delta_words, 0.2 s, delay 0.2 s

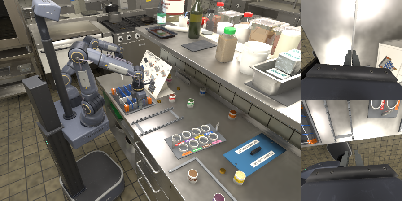R -72 757 988, 0 100 0, 46 0 -89, 18. L -286 912 1709, 0 100 0, 95 0 31, 3. Base. Camera 1009, 0 59 81, 100 0 0

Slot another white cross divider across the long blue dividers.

R right 0 L right 20 up 39 near 61 cw 13 close 3 B500500500
